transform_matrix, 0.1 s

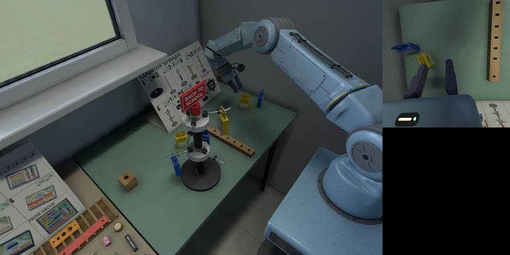R 591 -248 157, -59 -6 -81, -14 99 3, 37. Base. Camera 126 475 738, 54 -49 -69, -73 -68 -8
matrix: -0.795 -0.145 -0.589 0.591 -0.134 0.989 -0.062 -0.248 0.591 0.030 -0.806 0.157; gripper: 0.037
base: 0.000 0.000 0.000

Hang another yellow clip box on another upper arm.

matrix: -0.810 -0.315 -0.494 0.608 -0.272 0.949 -0.161 -0.288 0.520 0.004 -0.854 0.131
